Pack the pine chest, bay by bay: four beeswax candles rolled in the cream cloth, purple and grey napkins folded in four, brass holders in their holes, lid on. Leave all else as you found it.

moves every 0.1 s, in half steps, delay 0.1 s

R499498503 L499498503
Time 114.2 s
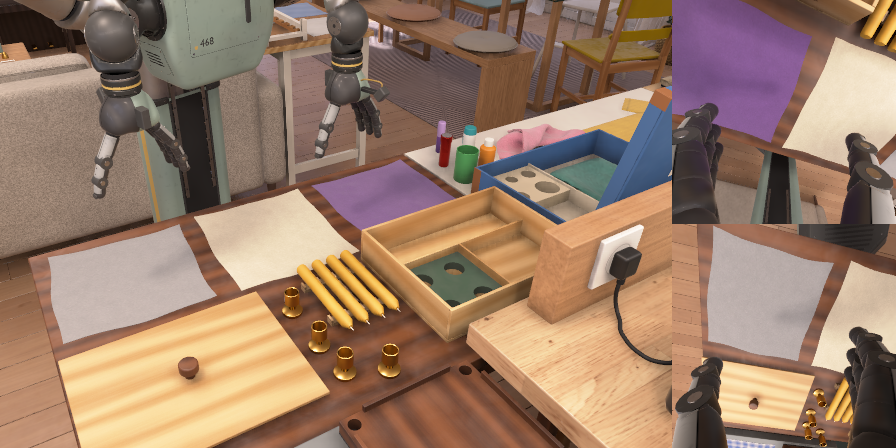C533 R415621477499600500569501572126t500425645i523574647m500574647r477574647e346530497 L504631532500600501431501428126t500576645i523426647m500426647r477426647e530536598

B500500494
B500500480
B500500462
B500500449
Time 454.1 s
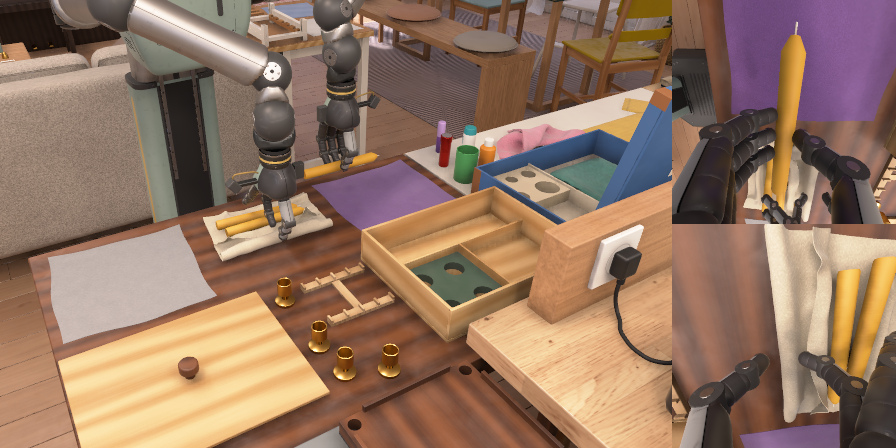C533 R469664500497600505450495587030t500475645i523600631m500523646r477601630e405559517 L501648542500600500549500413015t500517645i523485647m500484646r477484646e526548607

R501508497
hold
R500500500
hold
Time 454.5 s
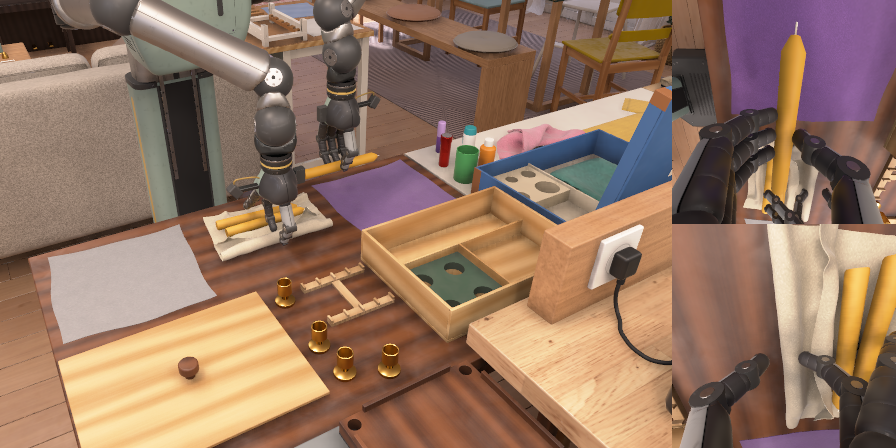C533 R470666499497600505450495587030t500475645i523600631m500523646r477601630e406561517 L501648542500600500549500413015t500517645i523485647m500484646r477484646e526548607

hold
R498498501
R499496498
R500496496
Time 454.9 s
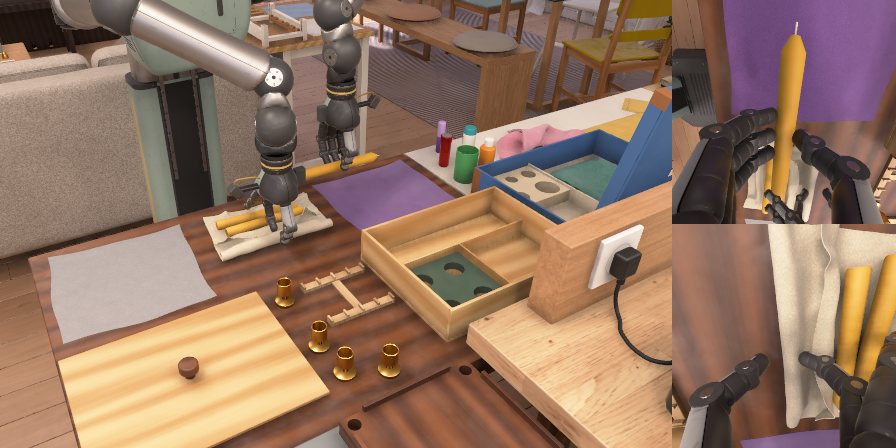C533 R470666499497600505450495587030t500475645i523600631m500523646r477601630e406561517 L501648542500600500549500413015t500517645i523485647m500484646r477484646e526548607

R502496495
R504496494
R503494492
R503496492
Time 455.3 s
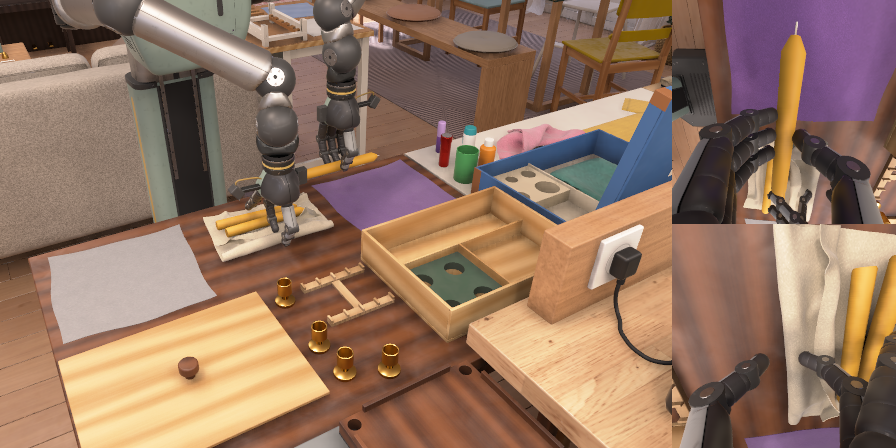C533 R471665498497600505450495586030t500475645i523600631m500523646r477601630e407561518 L501648542500600500549500413015t500517645i523485647m500484646r477484646e526548607

R504496489
R504496489
R504496491
R504498491e514520506
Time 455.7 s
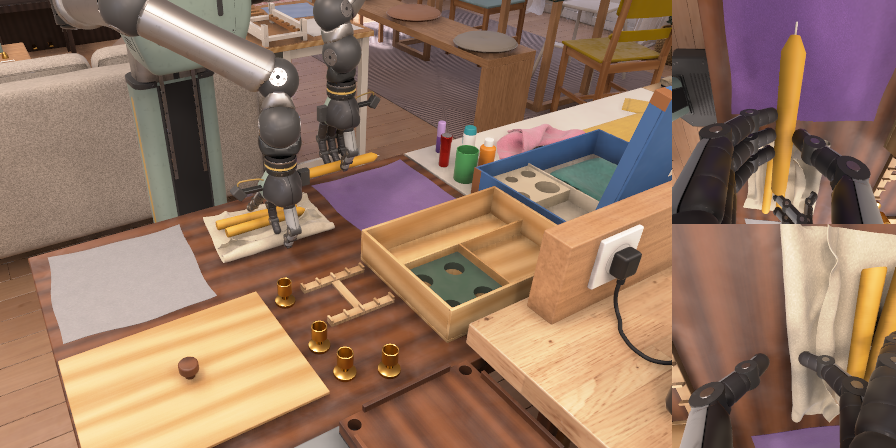C533 R472665495497600505450495587030t500475645i523600631m500523646r477601630e409562519 L501648542500600500549500413015t500517645i523485647m500484646r477484646e526548607

R505498488e514522506
R504498489e515518508
R504498491
R504500491
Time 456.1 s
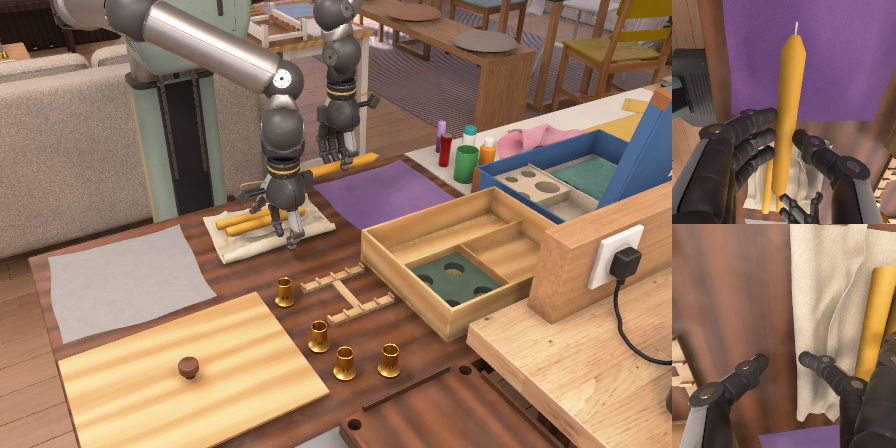C533 R474665492497600505450494587030t500475645i523600631m500523646r477601630e411564520 L501648542500600500549500413015t500517645i523485647m500484646r477484646e526548607

R504500491
R504500489
R504500489
R505502493
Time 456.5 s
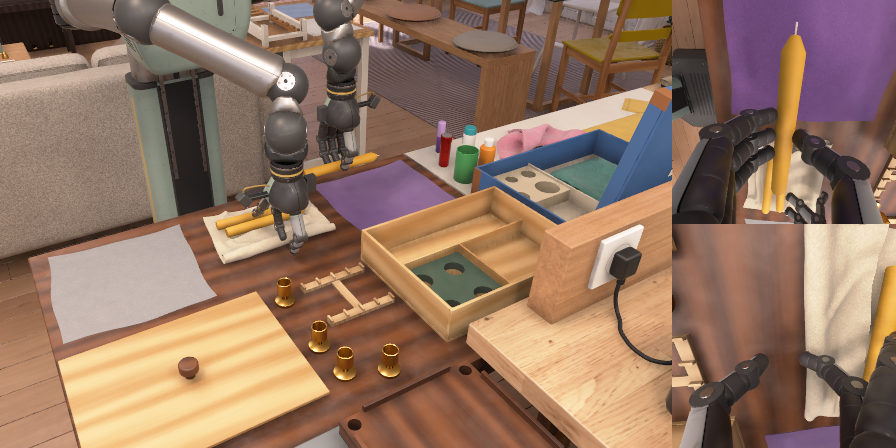C533 R475665490497600505450494587030t500475645i523600631m500523646r477601630e414566522 L501648542500600500549500413015t500517645i523485647m500484646r477484646e526548607

R504502494e520528512
R500502496
R498500496
R497500499
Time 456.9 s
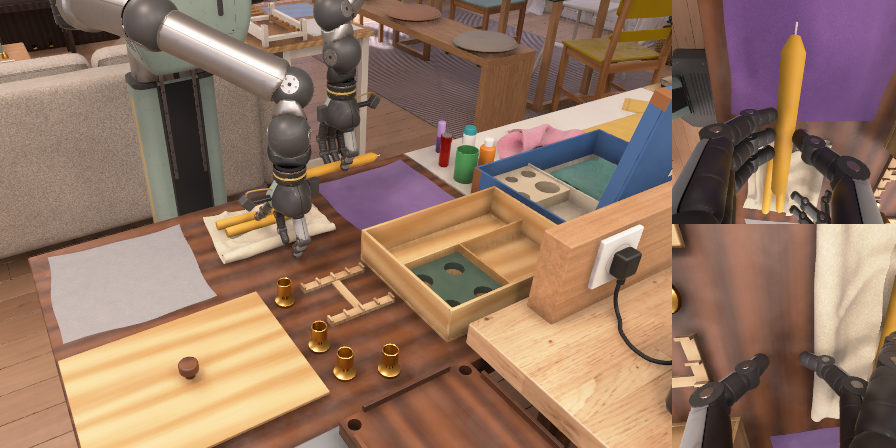C533 R476666488497600505450494587030t500475645i523600631m500523646r477601630e417570524 L502648542500600500549500413015t500517645i523485647m500484646r477484646e526548607

hold
R496496502
R497494499
R498490496
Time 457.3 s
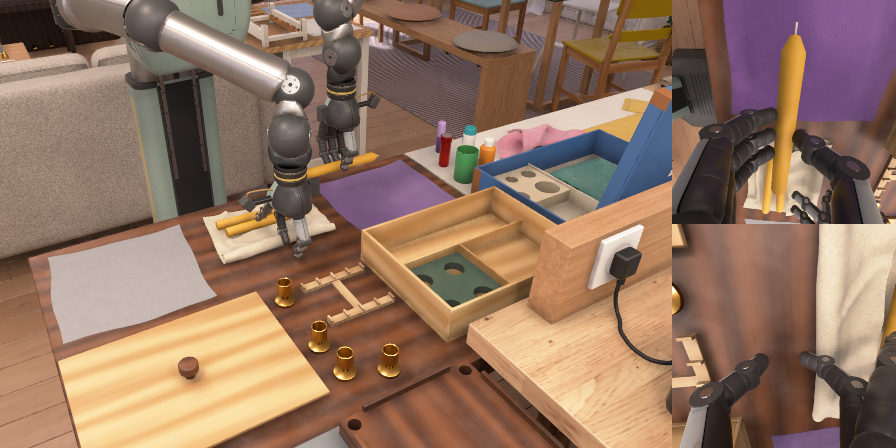C533 R477665488497600505450495587030t500475645i523600631m500523646r477601630e417570524 L501648542500600500549500413015t500517645i523485647m500484646r477484646e526548607

R498486496
R499486498
R496490502
R491484500
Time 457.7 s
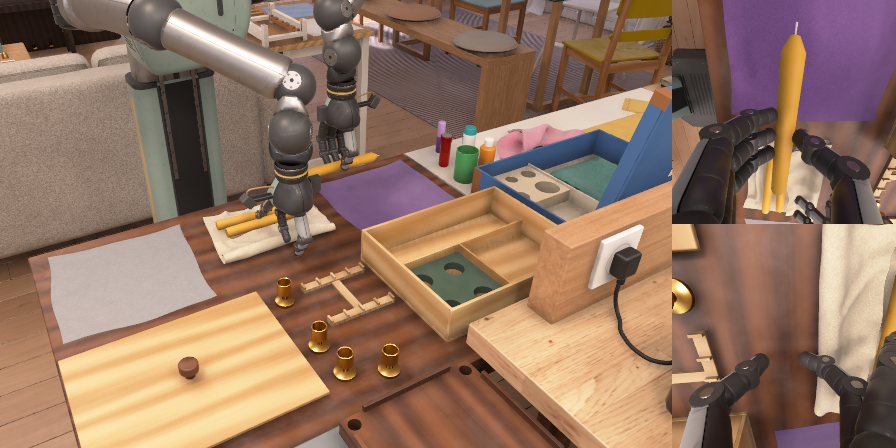C533 R477663487497600505450495587030t500475645i523600631m500523646r477601630e418570525 L502648542500600500549500413015t500517645i523485647m500484646r477484646e526548607

R487472496
R476464492
R461466490
R445478490499500498500
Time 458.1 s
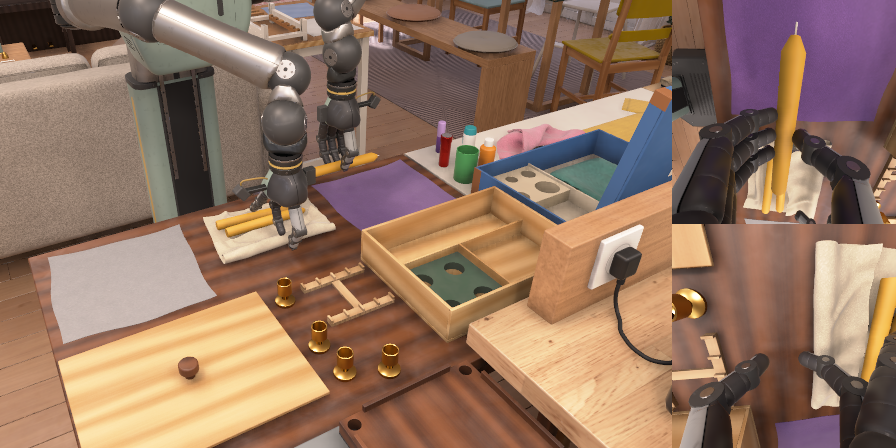C533 R474658485497600505450495587030t500475645i523600631m500523646r477601630e416566523 L502648542500600500549500413015t500517645i523485647m500484646r477484646e526548607

R436492492497500499500
R434498493497500499500
R434498493
R436496492499500498500
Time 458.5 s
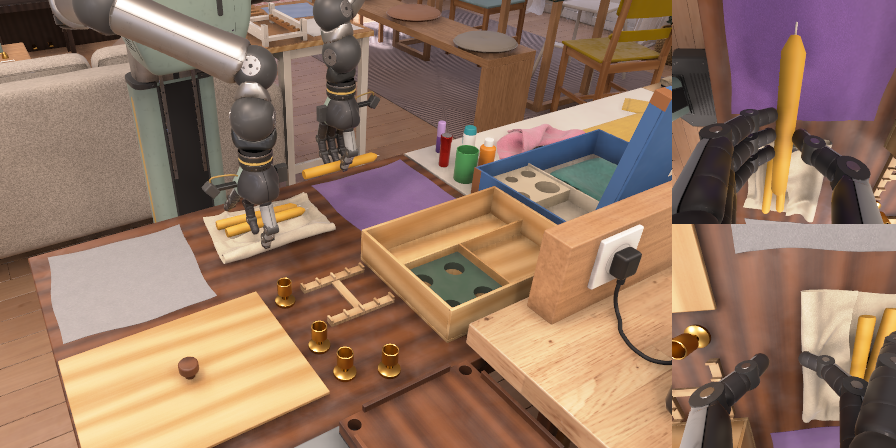C533 R461656483498600503450497587030t500475645i523600631m500523646r477601630e401560514 L501648542500600500549500413015t500517645i523485647m500484646r477484646e526548607

R436498492499500498500
R438498493497500499500
R443498493497500499500
R453498495
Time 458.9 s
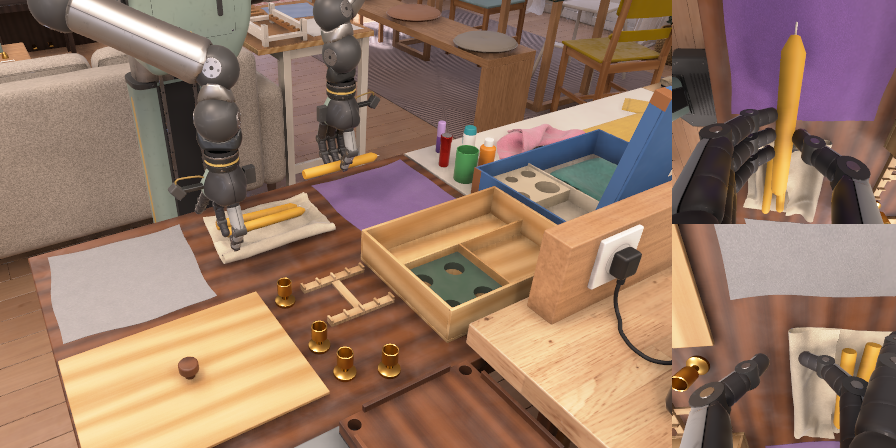C533 R447656480499600501450499587030t500475645i523600631m500523646r477601630e385557508 L501648542500600500549500413015t500517645i523485647m500484646r477484646e526548607

R464500496
R479498497500500500500
R489498501
hold
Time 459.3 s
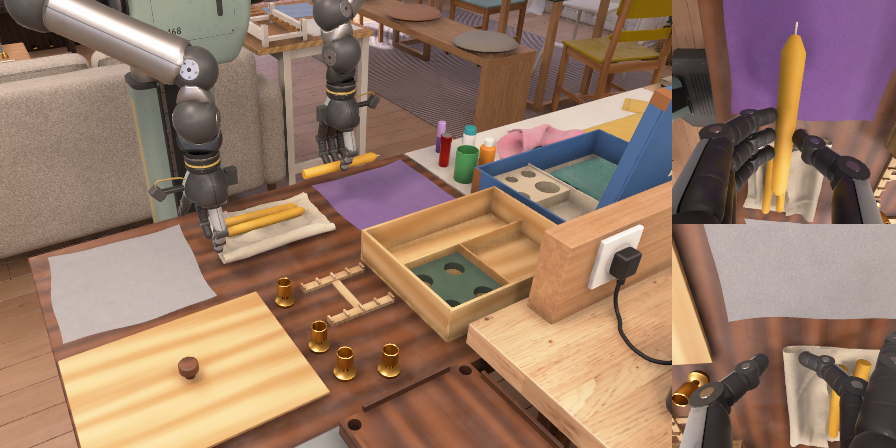C533 R441656479500600501450499587030t500475645i523600631m500523646r477601630e377556506 L501648542500600500549500413015t500517645i523485647m500484646r477484646e526548607

hold
hold
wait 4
R502498504
R505498506
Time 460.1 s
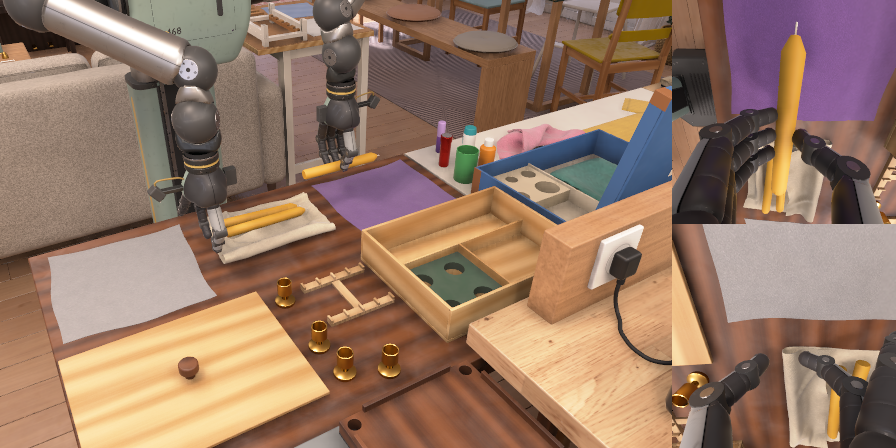C533 R441656479500600501450499587030t500475645i523600631m500523646r477601630e377556506 L501648542500600500549500413015t500517645i523485647m500484646r477484646e526548607

R513500512
R520502517
R530502523
R537502528501500502500e544502511
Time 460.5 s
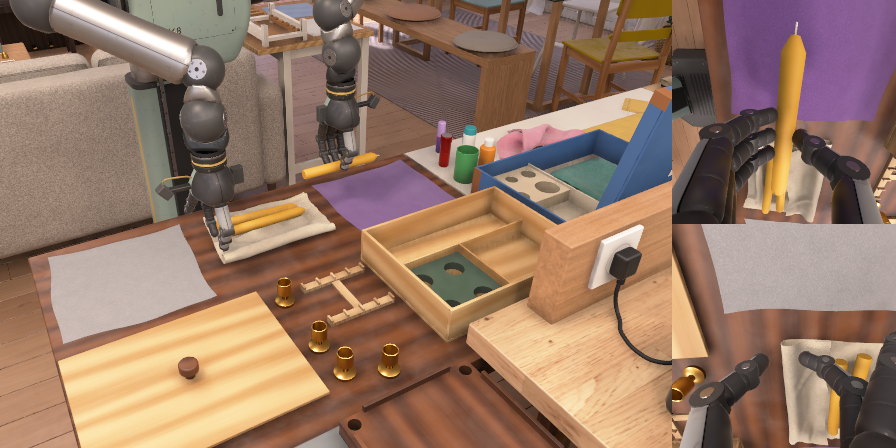C533 R444656482500600501450499587030t500475645i523600631m500523646r477601630e379557507 L501648542500600500549500413015t500517645i523485647m500484646r477484646e526548607

R543504532503500501500
R546504533503500501500
R546506533 L499498503
R545504531501500502500
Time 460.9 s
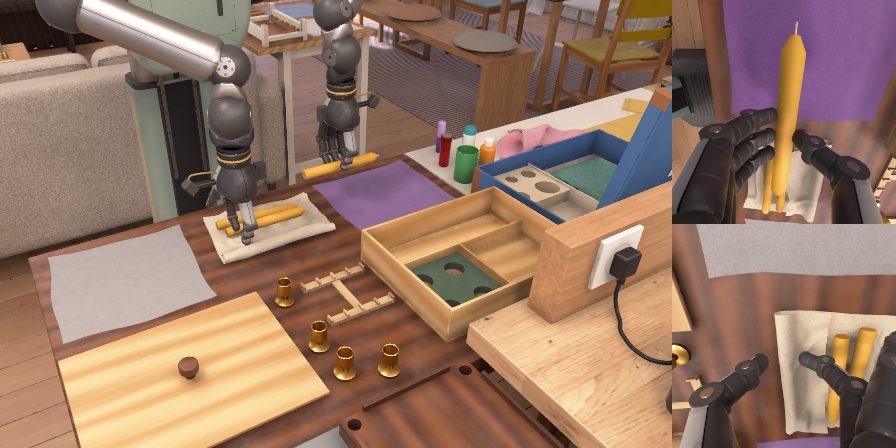C533 R454658488499600502450497587030t500475645i523600631m500523646r477601630e388558509 L501648542500600500549500413015t500517645i523485647m500484646r477484646e526548606

R543504532503500501500
R546506533
R544508529503500501500
R538508526
